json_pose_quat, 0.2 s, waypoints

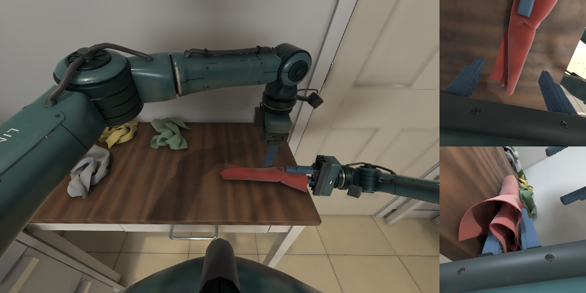R 439 -202 880, 14 99 -5, 25 2 97, 19. L 450 -123 970, 2 0 -100, -100 9 -2, 79. Base. Head 0 42. Camera 113 0 1279, 74 0 -67, 0 -100 0
{"right": {"position": [0.439, -0.202, 0.880], "rotation": [0.038, -0.138, -0.712, -0.687], "gripper": 0.019}, "left": {"position": [0.450, -0.123, 0.970], "rotation": [0.006, -0.675, 0.738, -0.005], "gripper": 0.079}, "base": [0.000, 0.000, 0.000], "head": [0.000, 0.732]}

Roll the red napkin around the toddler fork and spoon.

{"right": {"position": [0.442, -0.203, 0.880], "rotation": [0.089, -0.197, -0.700, -0.681], "gripper": 0.013}, "left": {"rotation": [0.006, -0.675, 0.738, -0.004]}}
